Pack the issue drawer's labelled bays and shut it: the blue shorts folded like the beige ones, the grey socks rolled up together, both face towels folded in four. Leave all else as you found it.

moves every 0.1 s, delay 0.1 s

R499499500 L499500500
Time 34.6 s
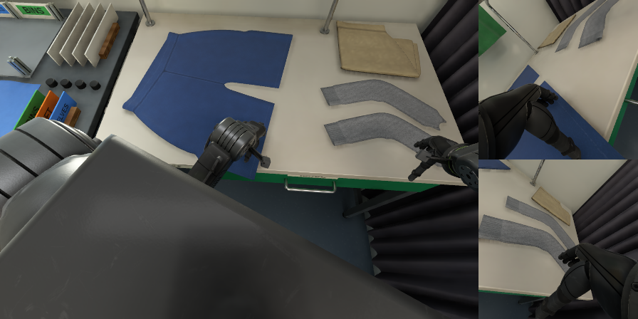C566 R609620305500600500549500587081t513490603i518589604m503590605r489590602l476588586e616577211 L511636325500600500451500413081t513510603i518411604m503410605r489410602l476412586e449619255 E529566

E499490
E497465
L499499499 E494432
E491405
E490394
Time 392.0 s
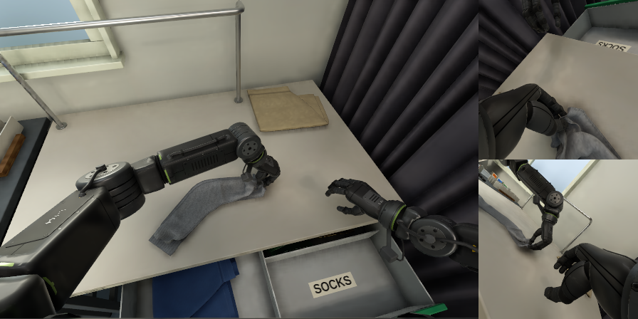C553 R562625313471588537445453569035t513516604i517563606m503563605r490563602l477564592e628552239 L518641337482598498402482488001t513471605i518457606m504458606r489462603l477460592e439588299 E500553

hold
L494491498501500495500
L488483498501500490500
L482479497502500486500
L478481497502500485500
L475485496502500483500
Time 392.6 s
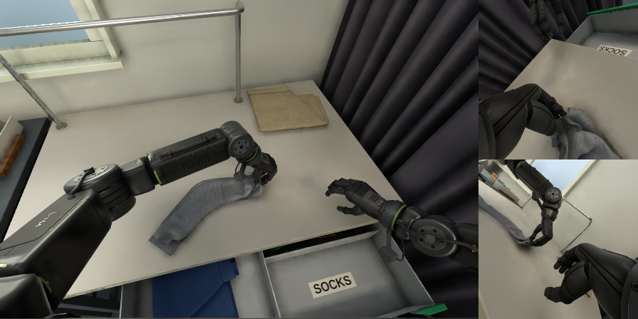C553 R562625313470588537445453569035t513516604i517563606m503563605r490563602l477564592e628552239 L516637336491600499401491487001t513471605i518457606m504458607r489462603l477460592e433588298 E500553

L472488496501500482500
L469491496502500482500
L468494495502500482500
L468499495502500482500
L468504495502500482500
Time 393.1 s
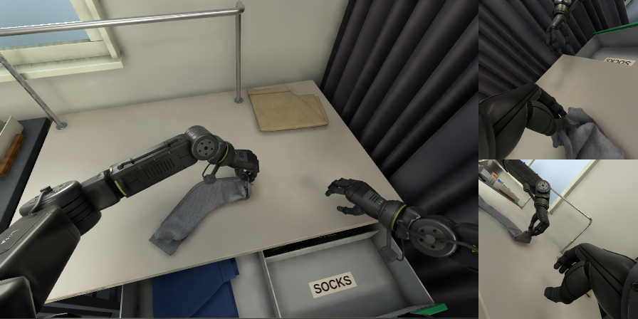C553 R562625313470588537445453569035t513516604i517563606m503563605r490563602l477564592e628552239 L506632335516599502402516488001t513470605i518456606m504458607r489462603l477460592e416592289 E500553

L470509495502500484500
L472512496502500487500
L477514496
L482516497500500497500
L487517497499500502500
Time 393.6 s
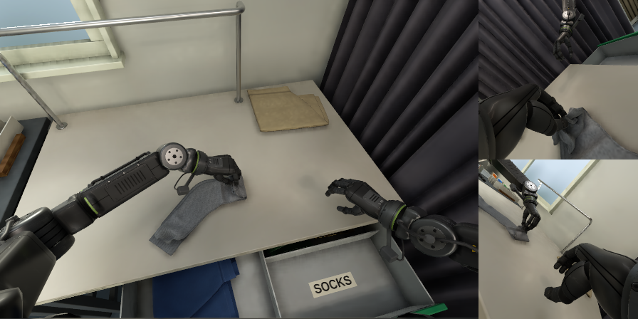C553 R562625313471588537445453569035t513516604i517563606m503563605r490563602l477564592e629552239 L495636334536593505407536489000t513470605i518456606m504458607r489462603l477460592e407596278 E500553

L491517498499500506500
L494512498499500506500
L497506499
hold
hold
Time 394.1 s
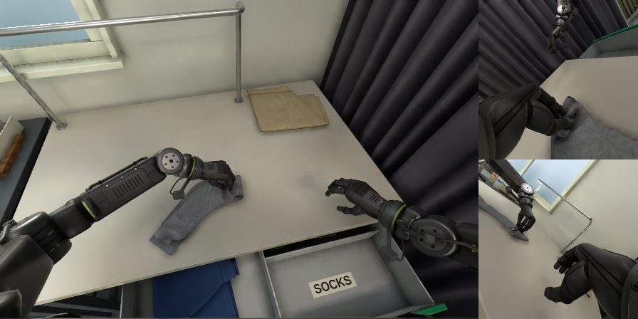C553 R562625313471588537445453569035t513516604i517563606m503563605r490563602l477564592e628552239 L491641333531595504406531488000t513470605i518456606m504458607r489462603l477460592e406597277 E500553

hold
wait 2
L500500499499500507500t501483494
L499500499498500513500t501491497i499503499m499500498r499493501l498495501e501487516
L498499499498500518500t500505500i499488501m499488500r498482501l497483502
L496499499498500519500t500516500i499482501m500481500r499474501l500475500
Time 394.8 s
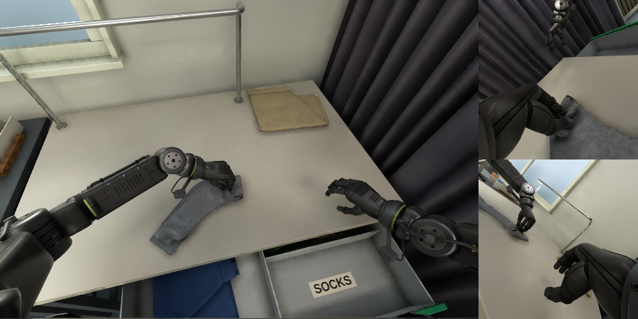C553 R562625313471588537445453569035t513516604i517563606m503563605r490563602l477564592e629552239 L491642333525597503404525488001t513470605i518456606m503457607r489460603l477459592e406595279 E500553

L495499499498499518500t500519500i500480499m501478500r501479500l501479499
L494499499498499517500i500484498m501487499r502490498l502490498
L491499499498500516500t500505500i500489497r501496498l501495499
L489499498499500515500i500493498m500499499
L487500498499500513500r500499500
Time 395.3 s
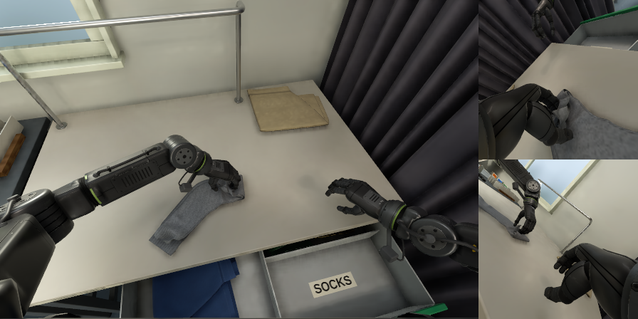C553 R562625313471588537445453569035t513516604i517563606m503563605r490563602l477564592e628552239 L488642333500600500401500487042t513488605i518432605m504435606r489435602l477434592e408589286 E500553

L486499498499500511500i500499500
L485498497499500508500i500501501
L486495497i500503501
L488491497500500501500i500504501
L491486497500500499500i500504501
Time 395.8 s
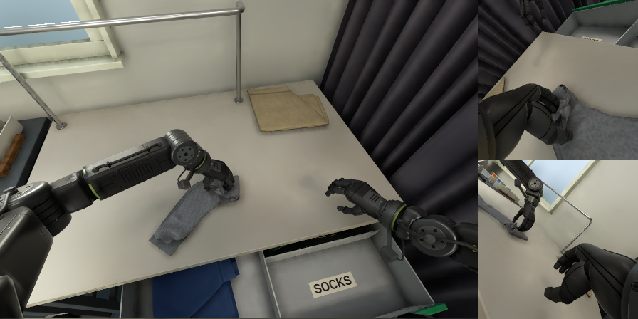C553 R562625313471588537445453569035t513516604i517563606m503563605r490563602l477564592e628552239 L482641332485599498402485487043t513487605i518429604m504434605r489434602l477432592e407587287 E500553

L500481498500500497500i500503501
L510479500500500497500
L522480502500500497500
L529483503500500497500i500501500
L532488503
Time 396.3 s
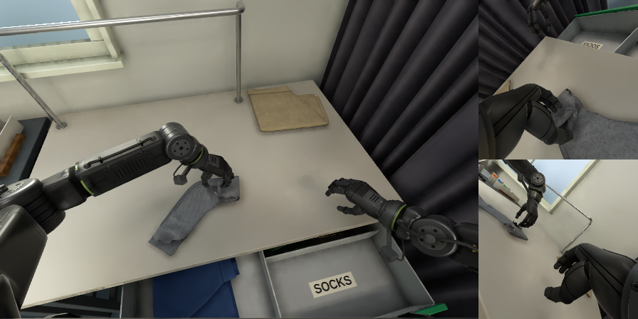C553 R562625313471588537445453569035t513516604i517563606m503563605r490563602l477564592e629552239 L484634332488599498402488487041t513487605i518434606m504434605r489434602l477432592e406585288 E500553

L532494503500500500500
L533499503500500502500
L532501504500500503500
L523501502
L512500501
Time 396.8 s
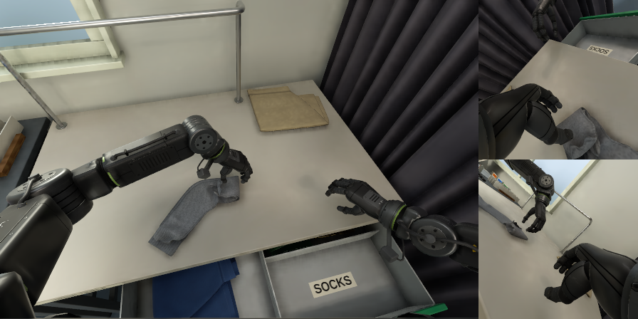C553 R562625313471588537445453569035t513516604i517563606m503563605r490563602l477564592e628552239 L497632334487599498402487487040t513487605i518434605m504434605r489434602l477432592e417586294 E500553

hold
hold
hold
hold
L496509499500503502500t500499500i500501500m500501500r500504500l500504500
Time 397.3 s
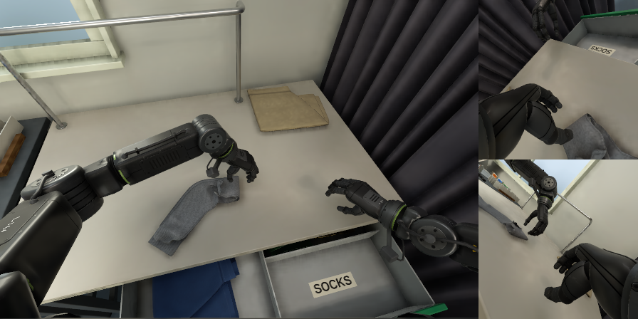C553 R562625313471588537445453569035t513516604i517563606m503563605r490563602l477564592e628552239 L500632334486599498402486487040t513487605i518434605m504434605r489434602l477432592e420586296 E500553

L492518498500505504500t500494499i500503500
L491523498500505505500t500497500m500502500r500502500l500500499
L493523498t500497500m500501500r500501500l500501500
L496520499500502502500t500493499i500505499m500503500l500501500
L497518499t500499500i500502500m499500500
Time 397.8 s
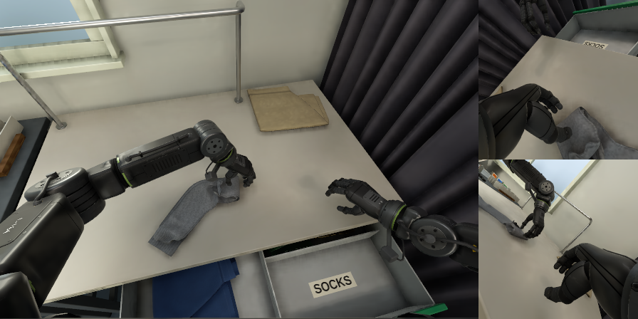C553 R562625313471588537445453569035t513516604i517563606m503563605r490563602l477564592e628552239 L498638334482598499402482492035t513484605i517437606m504436605r489437602l477434592e421587295 E500553

L498515499m500502500
L499512499i500499500m500501500
L499508499i500499500
Lt500501500
L499501499t500501500
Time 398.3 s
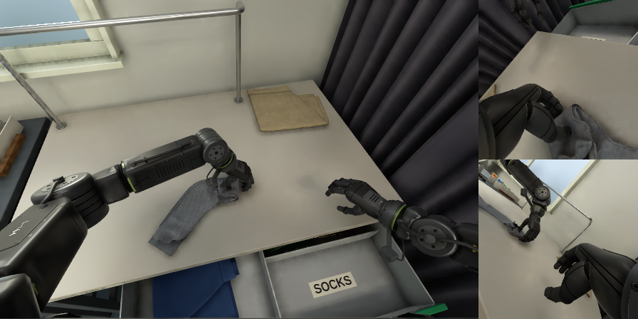C553 R562625313471588537445453569035t513516604i517563606m503563605r490563602l477564592e628552239 L498645334481598499402481493031t513482605i517439605m503438605r489438602l477436592e422589294 E500553

Lt500501500
hold
Lt500501500
Lt500496500i500505500m500505500r500505500l500505500
L498501499500500502500
L497501499500500503500t500496500i500505500m500505500r500505500l500505500
L497500499500500505500t500495500i500505500m500505500r500505500l500505500
L497500499500500505500i500505500m500505500r500505500l500505500
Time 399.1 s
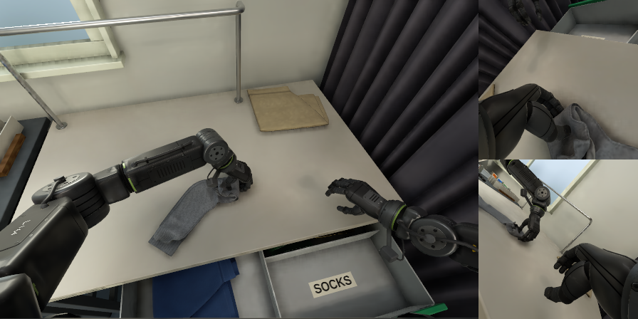C553 R562625313471588537445453569035t513516604i517563606m503563605r490563602l477564592e628552239 L497645334479598499402479493024t513480604i517444605m503443605r489443602l477441592e422589294 E500553

L497500499499500506500t500495500i500505500m500505500r500505500l500505500
L497500499499500506500t500495500i500505500m500505500r500505500l500505500
L497500499500500505500t500495500i500505500m500505500r500505500l500505500
L496500499500500504500t500495500i500506500m500505500r500505500l500505500
L496501499t500494500i500506500m500506500r500506500l500506500
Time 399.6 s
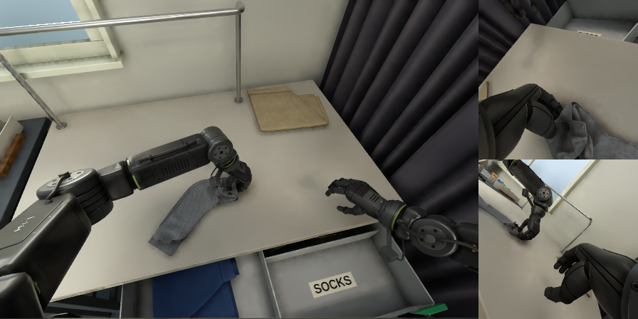C553 R562625313471588537445453569035t513516604i517563606m503563605r490563602l477564592e628552239 L496645334472596498404471493012t513475605i517451606m503450606r489450602l477449592e424588296 E500553

L496501499t500494500i500507500m500506500r500506500l500506500
L496501499t500493499i500508498m500506499r500506500l500506500
Lt500496499i500508498m500507499r500506500l500506500
Lt500494499i500504499m500504499r500505499
L498501499t501488497i499505498m500503498
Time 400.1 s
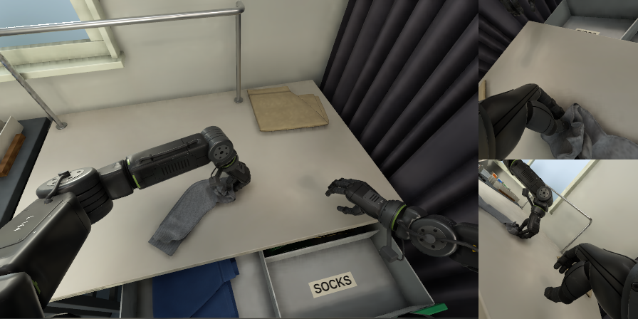C553 R562625313471588537445453569035t513516604i517563606m503563605r490563602l477564592e628552239 L495645334470595498405469493004t512474606i518458605m503456607r489458603l477458592e424588296 E500553

Lt501483495i499508497m500504497
Lt502481494i499509496m501505497
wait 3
L499501499500500500500
hold
hold
L498500499
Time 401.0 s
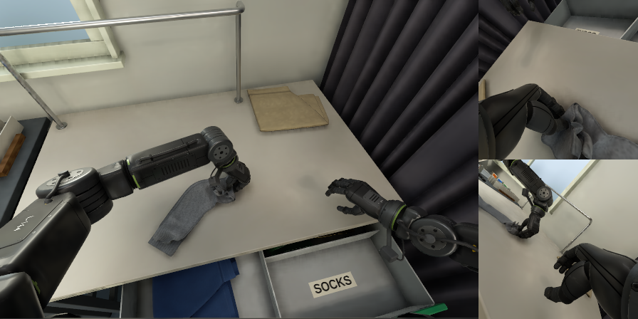C553 R562625313471588537445453569035t513516604i517563606m503563605r490563602l477564592e628552239 L495645334469595498405469493002t513472605i519457606m504456606r489461602l477460592e424588296 E500553

L497497499500499496500
L495493499500498493500e487498496
L493489498501497490500
L492487498502496488500
L491487497502496487500
L490487497502495486500
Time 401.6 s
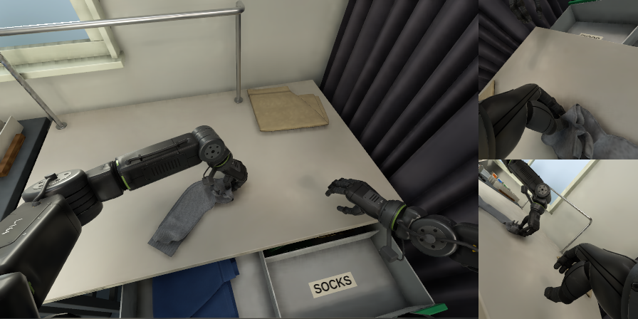C553 R562625313470588537445453569035t513516604i517563606m503563605r490563602l477564592e628552239 L494642334478598498403478490002t513471605i519457606m504456606r489461602l477460592e419587294 E500553

L488488497502494485500
L487489497503492484500
L485489496503490483500
L485490496503490484500
L488493497502492488500
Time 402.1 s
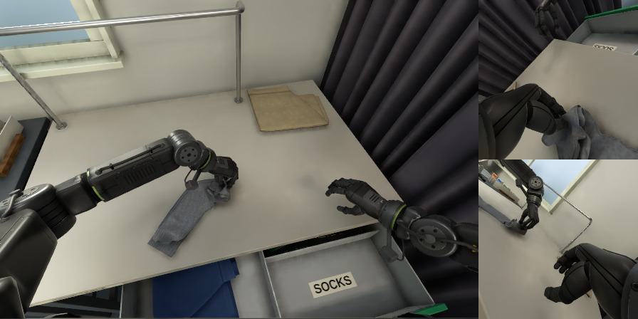C553 R562625313470588537445453569035t513516604i517563606m503563605r490563602l477564592e628552239 L490637333500600500402500480002t513471605i519457606m504456606r489461602l477460592e407589286 E500553

hold
hold
L499499499
hold
hold
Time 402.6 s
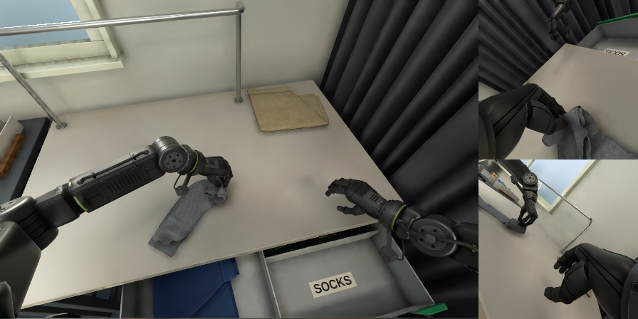C553 R562625313471588537445453569035t513516604i517563606m503563605r490563602l477564592e628552239 L488636332510599502404510474002t512471605i519457606m504456606r489461602l477460592e402589281 E500553

L494492498502497496500
L489486497503494491500
L483485496504490487500
L480489494505488486500
L477495491506486484500
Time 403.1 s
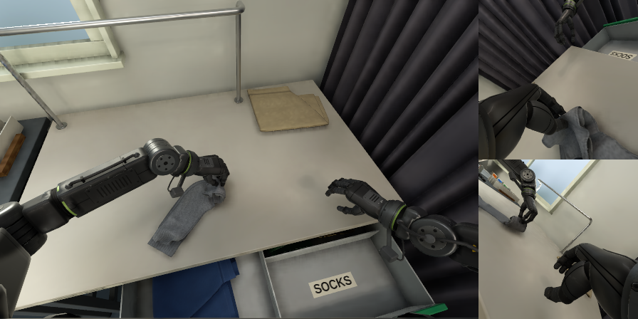C553 R562625313470588537445453569035t513516604i517563606m503563605r490563602l477564592e628552239 L485632332517598506407518469002t512471605i519457606m504456607r489461602l477460592e398589277 E500553

L475500489508485484500
L475504488508484485500
L477506488508484486500
L481510487507484488500
L485513487506485490500
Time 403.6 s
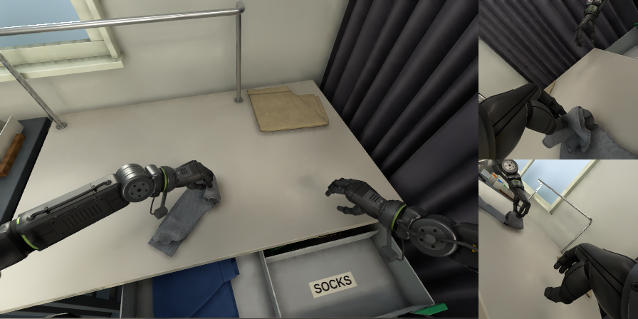C553 R562625313471588537445453569035t513516604i517563606m503563605r490563602l477564592e629552239 L476632329535591521422541453002t512470605i519457606m504455607r489461602l477460592e388588261 E500553

L490511490504489494500
hold
hold
L499500499501499500500
hold
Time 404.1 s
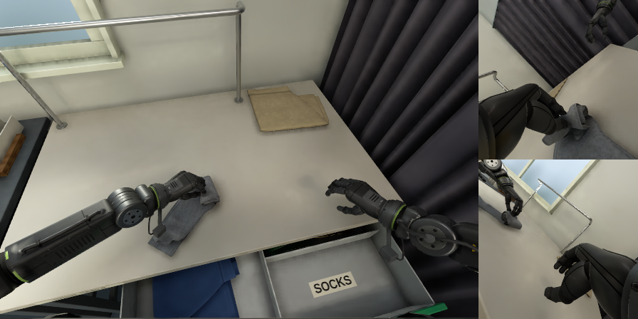C553 R562625313471588537445453569035t513516604i517563606m503563605r490563602l477564592e629552240 L472635326539587531433550445002t512470605i519457606m504455607r489461602l477460592e387592251 E500553

hold
hold
L498505497499498502500
L495511495497496503500
L493515493496495504500
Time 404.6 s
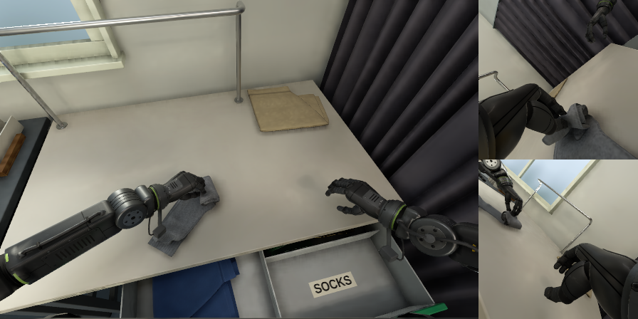C553 R562625313471588537445453569035t513516604i517563606m503563605r490563602l477564592e629552239 L472636326538587532433550445002t512470605i519457606m504455607r489461602l477460592e387593250 E500553

L493515493496494504500
L495511495
L497506497
hold
hold
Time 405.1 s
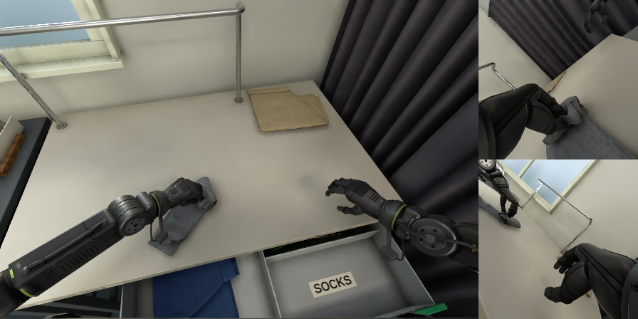C553 R562625313471588537445453569035t513516604i517563606m503563605r490563602l477564592e629552240 L470641324533590530435544439002t512470605i519457606m504455607r489461602l477460592e390597245 E500553

hold
hold
hold
L500500499
L501500499
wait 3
L500499499494500506500t502484495m500506497
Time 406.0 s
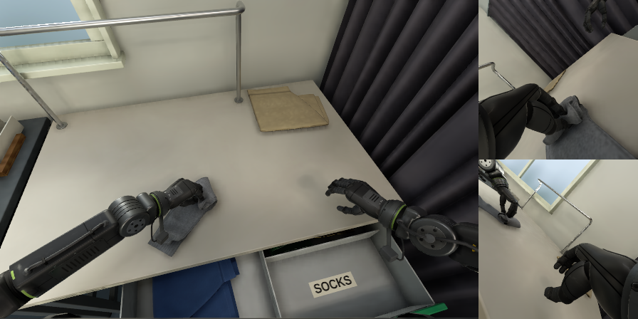C553 R562625313471588537445453569035t513516604i517563606m503563605r490563602l477564592e629552239 L470641324532590530435544438002t512470605i519457606m504455607r489461602l477460592e390598244 E500553

L499499498489500512500t502492497i499502499m499499498r500493501l498495501
L499499498486500516500t501506499i499487501m500491499r499483502l498481501
L499498498485500516500t501517499i500480500m500481499r499475501l499475500
L498498497486500515500t501519500i499480500r501479500l501481499
L497498496487500514500t500513500i499482498m500487500r502489499
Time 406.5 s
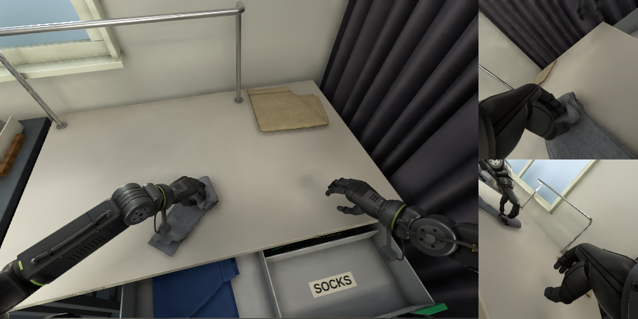C553 R562625313471588537445453569035t513516604i517563606m503563605r490563602l477564592e629552239 L469641323516598515429522433025t513480605i518443606m503442606r488441604l475439593e392599248 E500553

L496498496488500513500t500505500i499487498r501495499l502494499
L495498496489500512500
L495498495490500511500
L495498494491500510500i500499500
L495498494493500508500i500501500
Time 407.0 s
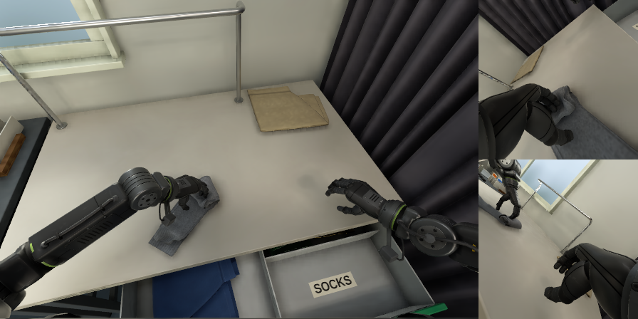C553 R562625313471588537445453569035t513516604i517563606m503563605r490563602l477564592e629552239 L467641321499600499427498431046t513488605i517427604m503433606r489433602l477431592e394599256 E500553

L495497495495500505500i500502500
L495494495497500503500i500503501
L495491495i500504501
L497487497i501504501
L500484500500501500500
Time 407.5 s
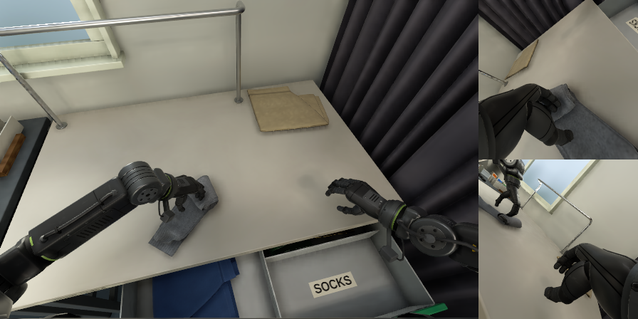C553 R562625313471588537445453569035t513516604i517563606m503563605r490563602l477564592e629552239 L465639319492599493428490432044t513488605i517431605m503433606r489433602l477431592e394598259 E500553

L506481505500504500500
L512479511500507500500i500501500e505493524
L518482515500508500500e508490531
L521486518500509500500e510488535
L522492518499508500500e513489534
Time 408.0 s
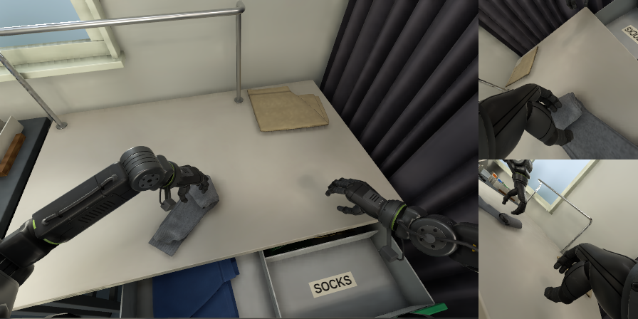C553 R562625313471588537445453569035t513516604i517563606m503563605r490563602l477564592e629552239 L469631323492599493423489437043t513488605i518433605m503433606r489433602l477431592e395595265 E500553

L523496518499507501500e515490533
L524500518499506502500e518491532
L524503516499505502500e521495528
L517503512
hold
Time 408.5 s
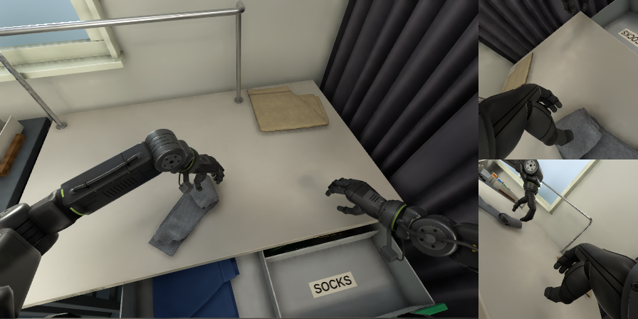C553 R562625313471588537445453569035t513516604i517563606m503563605r490563602l477564592e628552239 L479631330489599492418486445043t513488605i518433605m503433606r489433602l477431592e402592279 E500553

hold
hold
hold
L500499499500500500500
hold
hold
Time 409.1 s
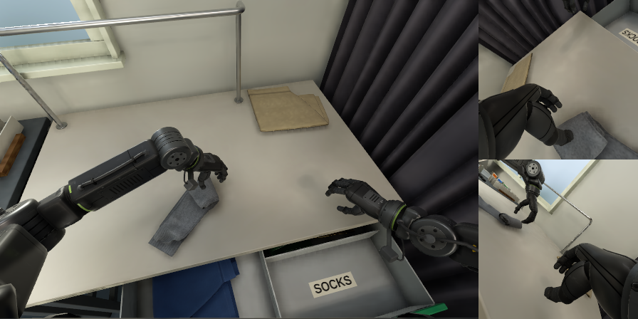C553 R562625313471588537445453569035t513516604i517563606m503563605r490563602l477564592e628552239 L480631331488599493417486446043t513488605i518433605m503433606r489433602l477431592e404592281 E500553

L497510501499508502500
L496520502498514504500
L495526503497515505500
L496525502498512504500
L497521501
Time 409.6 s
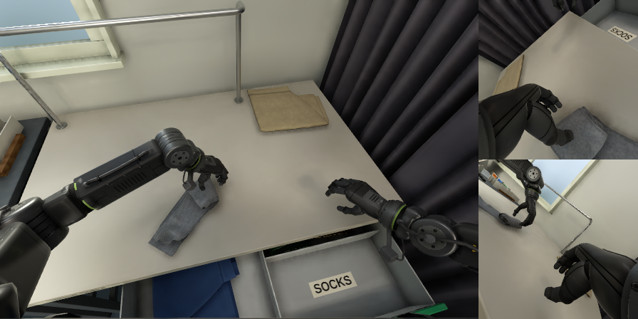C553 R562625313471588537445453569035t513516604i517563606m503563605r490563602l477564592e628552239 L480636332484598492412482456043t513488605i518433605m503433606r489433602l477431592e406592282 E500553

L499518499
L499515499
L499512499
L499508499
hold
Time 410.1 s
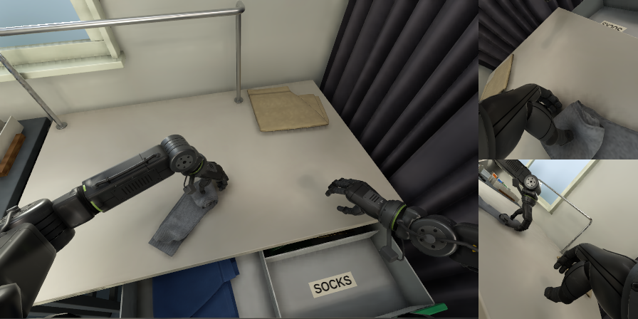C553 R562625313471588537445453569035t513516604i517563606m503563605r490563602l477564592e628552239 L479644332482598492410480461043t513488605i518433605m503433606r489433602l477431592e408593282 E500553

hold
Lt500499500
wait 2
L498501499499500501500t500495500i500505500m500505500r500505500l500505500
L497501498499500502500
L496501498498500503500i500505500m500506500r500505500l500505500
L496501498498500504500t500496500i500505500m500506500r500506500l500505500
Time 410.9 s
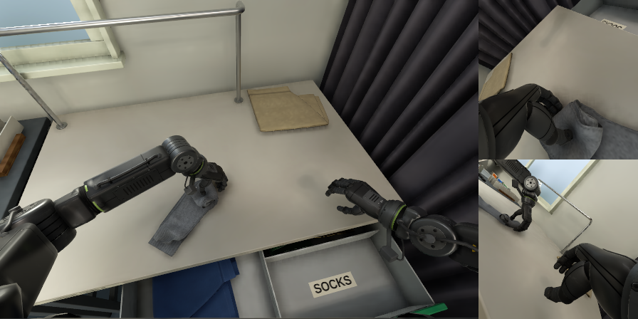C553 R562625313471588537445453569035t513516604i517563606m503563605r490563602l477564592e628552239 L479644332480598492410478461037t512487604i518437605m503437606r489437602l477435592e408594282 E500553

L496501498498500505500t500496500i500505500m500506500r500506500l500505500
L497501498498500506500t500496500i500505500m500506500r500506500l500505500e502493508
L497501498497500506500t500496500i500505500m500506500r500506500l500505500
L496501498497500506500t500496500i500505500m500506500r500506500l500505500e502490511
L496501498498500505500t500496500i500505500m500506499r500506500l500505500e500490509
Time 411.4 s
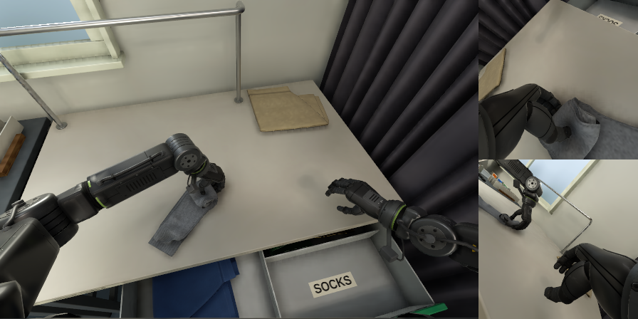C553 R562625313471588537445453569035t513516604i517563606m503563605r490563602l477564592e628552239 L477645332473596489412471462025t512482604i518444605m503445606r489445603l477442592e409592285 E500553

L495501497t500495500i500506500m500506499r500506500l500505500e498490507
L495502497t500494500i500506500m500506500r500506500l500505500e497491505
L495502497t500494500i500506500m500505500r500506499l500505500e496493503
Lt500498500i500507500m500506500r500507499l500505500e497495502
Li500508499m500507499r500506500l500505500
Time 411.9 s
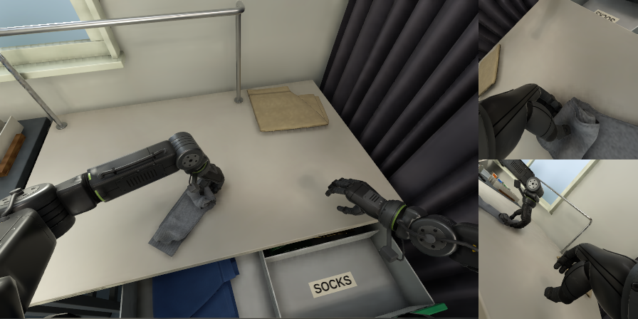C553 R562625313471588537445453569035t513516604i517563606m503563605r490563602l477564592e628552239 L476645331469594487414466463016t512480605i518450606m503452606r489454603l477450592e408588288 E500553

Li500509498m500507499r500506500l500505500
Li499509497m500507499l500505500
Lt501488498i499505498m500502498l500505500
Lt501482497i499506498m501502498
Lt502478495i499508497m501503497
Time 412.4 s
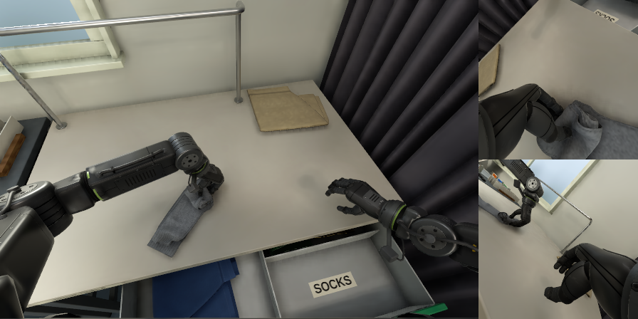C553 R562625313471588537445453569035t513516604i517563606m503563605r490563602l477564592e628552239 L476645331469594487414466463013t512484605i518457605m503459606r489461603l477458592e408587288 E500553

Lm501504498
hold
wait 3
L497497498501499496500
L495492497503498491500
L492488495505497487500
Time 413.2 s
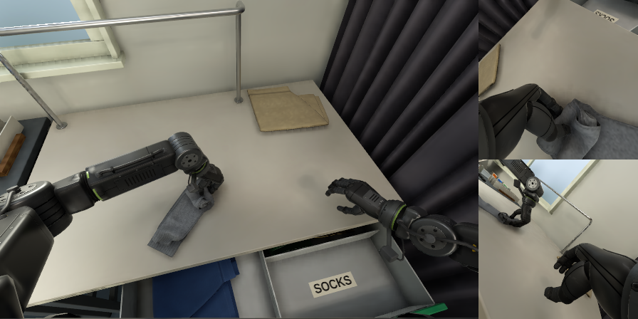C553 R562625313471588537445453569035t513516604i517563606m503563605r490563602l477564592e628552239 L476644331469594487413467463010t512480605i518457606m504458605r489461603l477460592e408587288 E500553

L491485494507496486500
L490485493508495485500
L489485492509493484500m500505498
L487485491509491482500
L486485490510489481500
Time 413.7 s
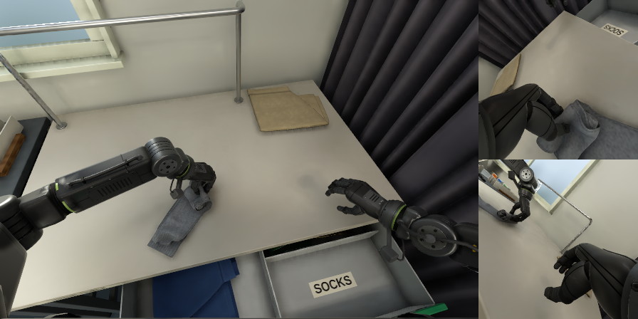C553 R562625313470588537445453569035t513516604i517563606m503563605r490563602l477564592e629552239 L473639329488599495411487455008t512478605i518457606m504458606r489461603l477460592e397586279 E500553

L485487489511488482500
L485490488511487482500i499509497
L485494487512487483500
L486496486512486484500t502483496
L486497485512486486500
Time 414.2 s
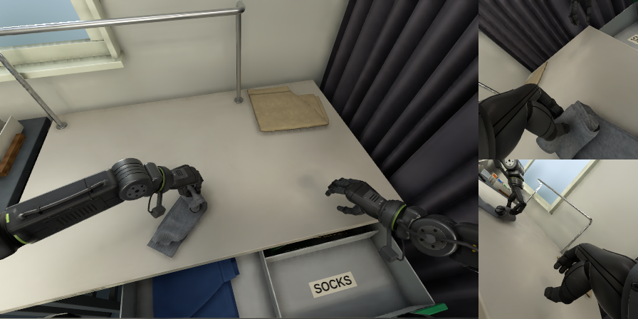C553 R562625313471588537445453569035t513516604i517563606m503563605r490563602l477564592e629552239 L468635326513599510421517441007t512478605i518458605m504458606r489461603l477460592e385584263 E500553

L487498485511486487500i499508497
L490499489508490491500m500506498r501501499
Lm500507497
Lt503482495i498509496
hold
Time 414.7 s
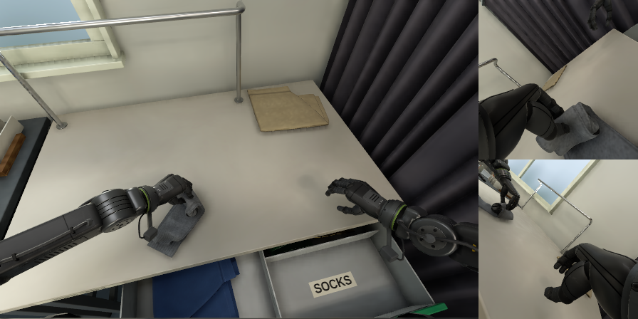C553 R562625313471588537445453569035t513516604i517563606m503563605r490563602l477564592e629552240 L464634322525593526435537433007t511478605i518459605m503458607r489460603l477460592e382585249 E500553

L500499499
hold
hold
hold
L499503498506498494500
L498506497512497489500
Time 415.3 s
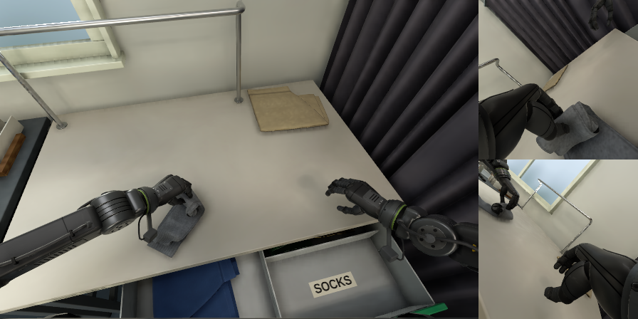C553 R562625313471588537445453569035t513516604i517563606m503563605r490563602l477564592e629552239 L464634322526593527436537433007t511478605i516458605m503458607r489460603l477460592e382585248 E500553

L497508495516495486500
L497509494516494486500
L496510493515494488500
L495510492513493490500
L493510490512493491500
